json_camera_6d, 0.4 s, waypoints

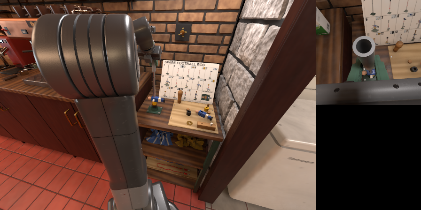R -23 -230 671, 17 22 96, 97 15 -21, 22. Base. Camera 530, 0 -81 -58
{"arm": {"position": [-0.023, -0.230, 0.671], "rotation": [0.190, -0.963, 0.191, 0.966, 0.149, -0.210], "gripper": 0.022}, "base": [0.000, 0.000, 0.000]}

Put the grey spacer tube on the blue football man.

{"arm": {"position": [-0.023, -0.138, 0.737], "rotation": [0.191, -0.963, 0.192, 0.966, 0.149, -0.210], "gripper": 0.000}, "base": [0.000, 0.000, 0.000]}
